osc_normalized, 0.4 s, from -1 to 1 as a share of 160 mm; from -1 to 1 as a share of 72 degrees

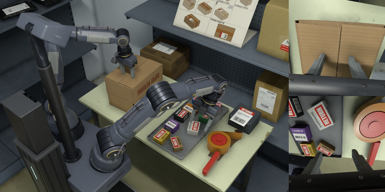R 414 -411 136, -30 13 -94, 6 -99 -16, 70. L 430 45 206, 5 0 -100, -6 100 0, 56. Base. Camera -490 -941 1218, 54 52 -66, 66 -75 -5

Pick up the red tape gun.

[-0.096, -0.555, -0.232, -0.095, 0.042, 0.016, -0.28, 0.000, 0.000, 0.000, 0.000, 0.000, 0.000, -0.02, 0.000, 0.000, 0.000]
